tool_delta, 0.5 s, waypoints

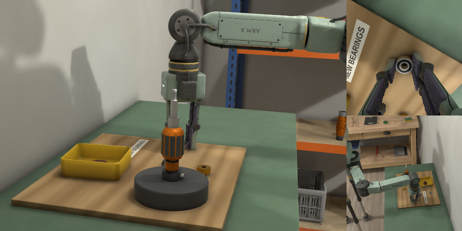R 27 308 1012, 0 100 0, 97 0 25, 30. Camera 1160, 1 24 97, 100 -3 0

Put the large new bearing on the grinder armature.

R485495381500500500490
